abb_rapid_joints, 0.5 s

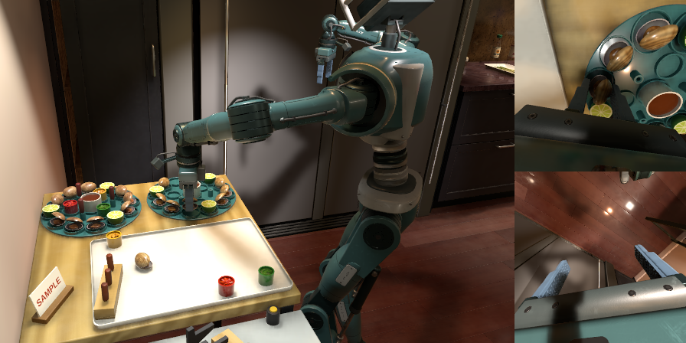R joints 43 97 -29 114 -79 101 -159, 324 -451 258, 0 0 -100, 0 100 0, 110. L joints 93 62 -115 96 -91 68 63, 450 360 43, -1 0 -100, 50 -87 -1, 35. Torso joints 455. Base. Camera -159 1307 671, 36 -83 -42, -91 -41 4
T_ROB_R: MoveAbsJ [43.3,97.1,-28.5,114.2,-79.0,101.4,-158.9], vmax, fine, tool0;
T_ROB_R: g_MoveTo 110.0;
T_ROB_L: MoveAbsJ [92.5,62.2,-115.2,95.6,-90.9,67.6,63.3], vmax, fine, tool0;
T_ROB_L: g_MoveTo 35.0;
Set_torso [454.6];
Set_base [0.0,0.0,0.0];

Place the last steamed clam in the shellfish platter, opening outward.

T_ROB_R: MoveAbsJ [43.3,97.1,-28.4,114.1,-79.0,101.5,-158.9], vmax, fine, tool0;
T_ROB_L: MoveAbsJ [91.1,61.4,-115.9,94.6,-91.4,65.7,63.2], vmax, fine, tool0;
T_ROB_L: g_MoveTo 46.0;
